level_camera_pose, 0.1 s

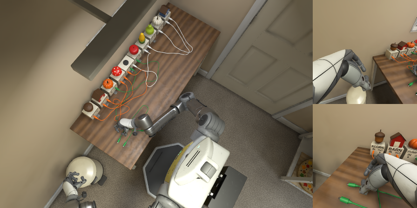R -154 1462 237, -29 85 -45, -85 0 53, 5, tips 17 36 122, 18 66 124, 6 47 80, -11 44 71. L -344 1311 -26, 30 84 46, 84 0 -54, 5, tips 17 -36 122, 18 -66 124, 7 -47 80, -11 -44 72. Base. Camera 1513, 5 96 29, 100 -6 0
R461866309471585455415500553005t500500500i500500500m500500500r500500500 L414828243530584546584500446005t500500500i500500500m500500500r500500500 B500500500

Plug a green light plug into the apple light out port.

R462869307477584451410500543005t500501500r500500499 L414828243529584546584500446004i500501500
